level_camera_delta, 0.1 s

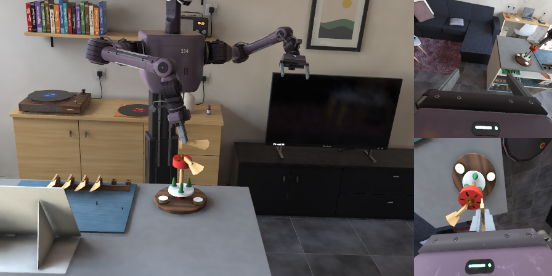R -54 605 1542, 28 96 -4, 17 -1 98, 7. L 447 435 2033, -1 53 -85, -100 -5 -2, 110. Base. Camera 855, 2 36 93, 100 -5 0

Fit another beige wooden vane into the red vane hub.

R529510478500482499493 L500500500 B500500500
